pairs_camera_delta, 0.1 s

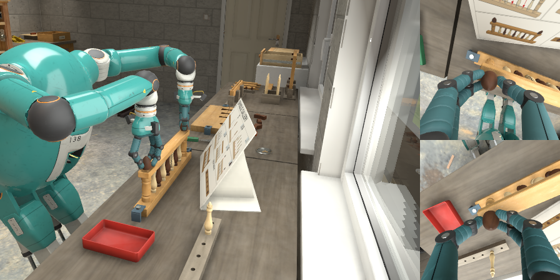R -189 66 1057, -5 94 34, 59 -24 77, 20, tips 0 -19 145, 12 17 146, -12 18 146. L -102 -57 1406, -5 94 35, 9 35 -93, 19, tips 0 19 145, 12 -18 146, -12 -17 146. Base. Camera 594, 6 -94 -35

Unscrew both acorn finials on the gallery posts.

R: position x=+0 y=-2 z=+0 rotation rx=+1.6 ry=-27.7 rz=-10.2 grip=-15 thumb thumb_x=+0 thumb_y=+14 thumb_z=-6 index index_x=+0 index_y=-11 index_z=-4 middle middle_x=+0 middle_y=-11 middle_z=-4 | L: position x=+0 y=-2 z=+0 rotation rx=+1.1 ry=-27.7 rz=-10.1 grip=-15 thumb thumb_x=+0 thumb_y=-16 thumb_z=-6 index index_x=+0 index_y=+11 index_z=-4 middle middle_x=+0 middle_y=+11 middle_z=-4 | base forward=+0 left=+0 turn_left=+0.0
